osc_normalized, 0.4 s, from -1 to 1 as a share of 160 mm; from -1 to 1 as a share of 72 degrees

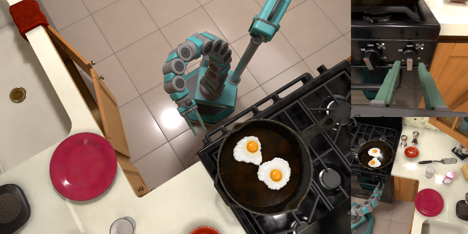R 475 -53 951, 67 62 -41, 66 -75 -7, 36. Camera 714 -115 2110, -23 -5 -97, -20 98 0

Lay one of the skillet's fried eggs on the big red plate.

[-0.003, 0.001, 0.277, 0.000, 0.000, 0.000, 0.10]
